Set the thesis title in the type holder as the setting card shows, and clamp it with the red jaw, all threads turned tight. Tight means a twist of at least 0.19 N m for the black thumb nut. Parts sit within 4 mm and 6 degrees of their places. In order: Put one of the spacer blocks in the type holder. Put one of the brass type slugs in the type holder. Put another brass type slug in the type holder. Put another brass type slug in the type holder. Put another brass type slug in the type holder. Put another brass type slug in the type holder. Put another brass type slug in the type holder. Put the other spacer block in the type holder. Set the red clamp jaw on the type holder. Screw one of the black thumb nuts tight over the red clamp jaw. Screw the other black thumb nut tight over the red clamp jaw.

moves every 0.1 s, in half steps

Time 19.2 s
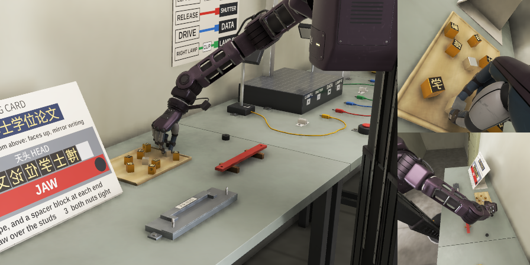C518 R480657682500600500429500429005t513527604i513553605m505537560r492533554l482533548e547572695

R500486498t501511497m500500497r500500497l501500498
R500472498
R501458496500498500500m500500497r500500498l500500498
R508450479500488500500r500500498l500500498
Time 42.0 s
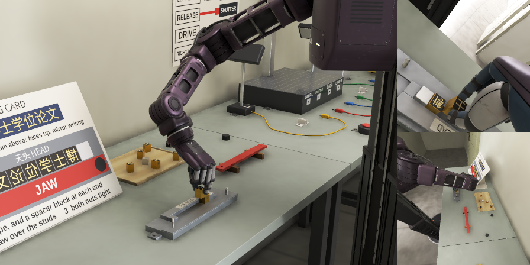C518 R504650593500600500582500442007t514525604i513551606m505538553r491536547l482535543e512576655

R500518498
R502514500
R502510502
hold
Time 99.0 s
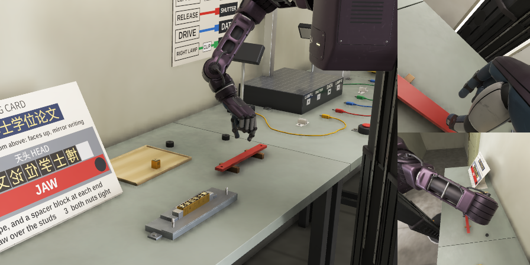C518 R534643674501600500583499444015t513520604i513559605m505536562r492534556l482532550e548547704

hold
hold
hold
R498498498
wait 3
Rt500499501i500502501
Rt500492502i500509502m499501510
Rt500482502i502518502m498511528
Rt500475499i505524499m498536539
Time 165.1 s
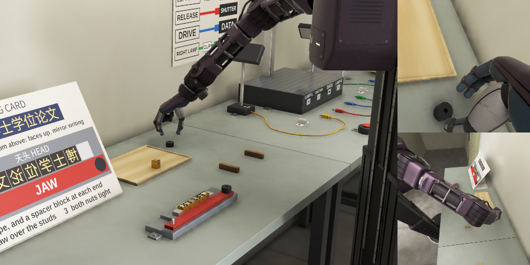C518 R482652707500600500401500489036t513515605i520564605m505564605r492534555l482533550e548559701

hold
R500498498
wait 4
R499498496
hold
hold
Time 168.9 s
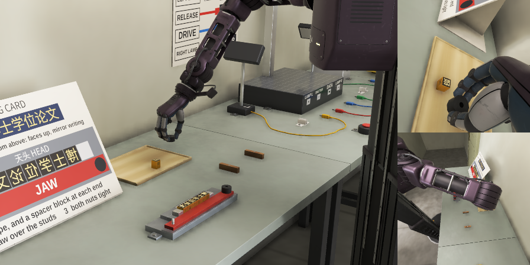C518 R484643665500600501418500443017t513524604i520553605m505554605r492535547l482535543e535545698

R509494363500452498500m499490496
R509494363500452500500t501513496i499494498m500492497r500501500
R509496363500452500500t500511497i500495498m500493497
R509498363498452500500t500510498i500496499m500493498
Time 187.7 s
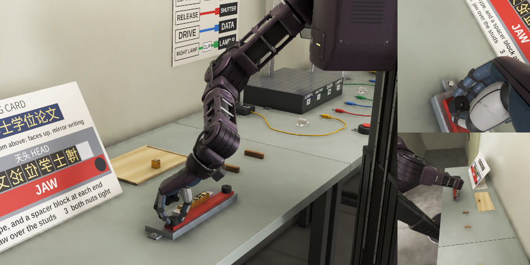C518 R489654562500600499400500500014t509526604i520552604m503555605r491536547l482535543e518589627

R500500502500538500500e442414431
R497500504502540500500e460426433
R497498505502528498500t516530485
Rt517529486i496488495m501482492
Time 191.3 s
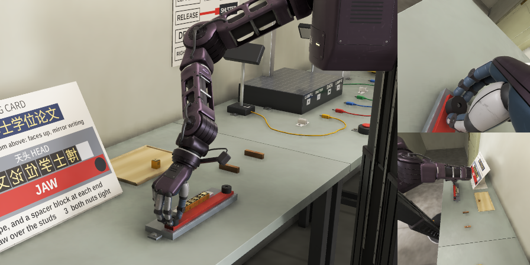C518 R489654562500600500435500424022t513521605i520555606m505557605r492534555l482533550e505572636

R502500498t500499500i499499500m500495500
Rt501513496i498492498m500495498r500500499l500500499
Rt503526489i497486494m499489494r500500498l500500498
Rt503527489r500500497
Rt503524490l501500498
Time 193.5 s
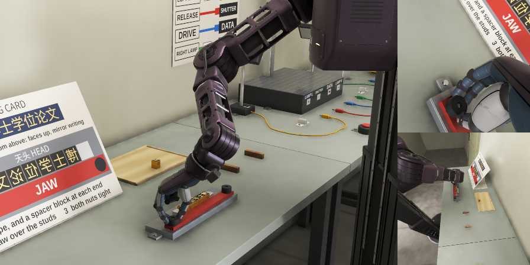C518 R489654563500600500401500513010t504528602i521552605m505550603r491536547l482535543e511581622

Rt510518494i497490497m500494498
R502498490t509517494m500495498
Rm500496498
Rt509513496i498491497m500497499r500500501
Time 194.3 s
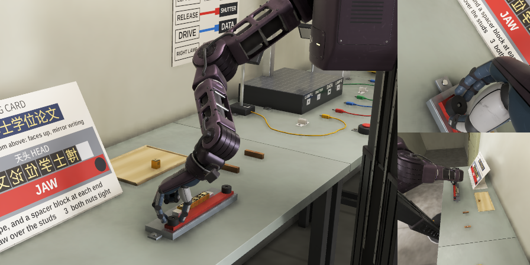C518 R489654562500600500401500514028t511520604i520560605m505560605r492533553l482534547e511580620

Ri500504500
Rt501498500l500500501
Rr500500501l500500501
Rt499501500l501499503
hold
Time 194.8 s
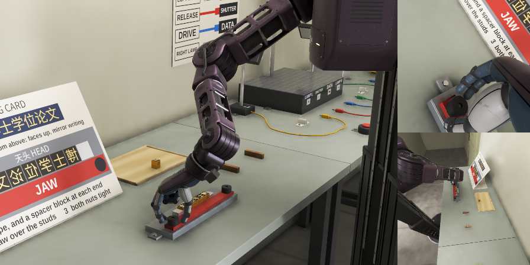C518 R489654562500600500401500514034t513516605i520562605m505562605r492533555l482533549e511580620

Rl500500501
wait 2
R502490498t500493500i500507500m500507500e492488498
R502480498e483472494
R500462498i500505500e468446487
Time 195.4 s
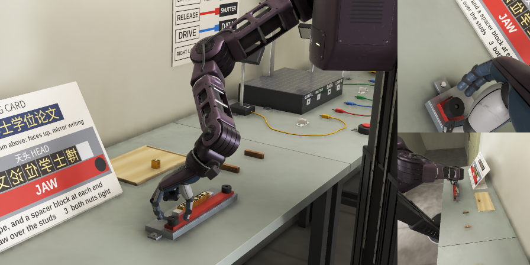C518 R489651562500600500401500514045t512511605i520568605m505568605r492533555l482533550e509578620

R500448498e463426482
R500430498e459408480
R502420500e464400478
R502422500e473408484
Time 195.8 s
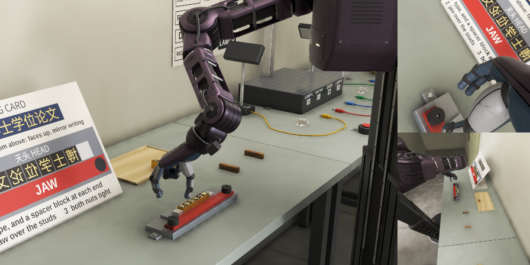C518 R489639562500600500401500514047t512510605i520569605m505569605r492533555l482533550e502561616

R502428500e482420490
R502444498e489442494
R502460498e493456495
R500478498
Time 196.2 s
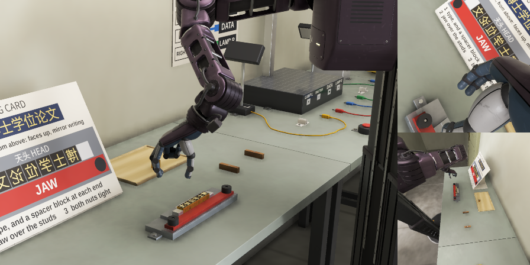C518 R489627562500600500401500514047t512510605i520569605m505569605r492533555l482533550e499548615

hold
hold
hold
hold
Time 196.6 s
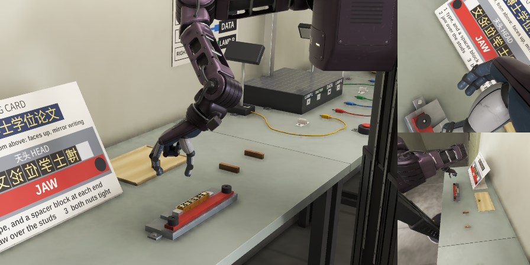C518 R489626562500600500401500514047t512510605i520569605m505569605r492533555l482533550e499546615

hold
hold
hold
hold
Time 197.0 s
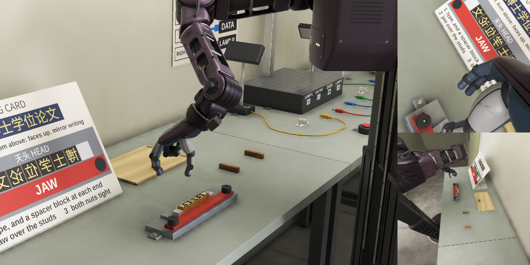C518 R489626562500600500401500514047t512510605i520569605m505569605r492533555l482533550e499546615

done
